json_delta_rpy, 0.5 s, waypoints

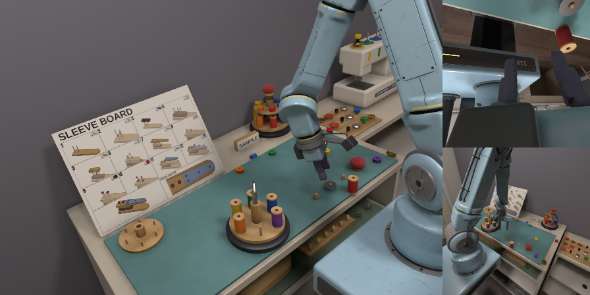R 318 17 117, -27 -15 -95, 50 -87 -1, 39. Camera -135 595 645, 72 -47 -51, -60 -79 -12

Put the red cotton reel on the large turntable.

{"arm": {"position": {"x": -7.9, "y": -84.4, "z": -29.2}, "rotation": {"roll": -5.1, "pitch": 8.4, "yaw": -0.5}}}
